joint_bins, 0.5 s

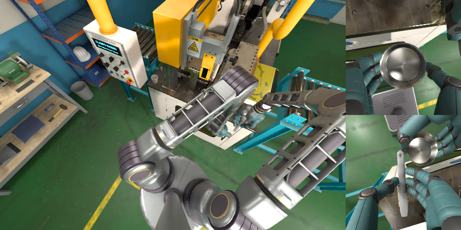R joints 10 54 -3 91 -21 39 -66, 700 -265 105, -7 10 -99, 30 95 7, 16, tips 0 -27 231, 37 16 234, 0 18 234, -37 26 235. L joints -36 75 -16 113 8 -25 101, 617 -139 0, 41 -20 -89, -21 -97 12, 137, tips 0 85 231, 37 -77 234, 0 -81 234, -37 -67 234. Torso joints 292. Camera 36 26 1125, 41 22 -89, 47 -88 0

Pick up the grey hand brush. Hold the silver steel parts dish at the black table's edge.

130 131 130 125 123 130 116 2 128 128 128 128 128 128 128 128 128 128 128 128 110 145 129 115 146 124 131 154 128 128 128 128 128 128 128 128 128 128 128 128 128
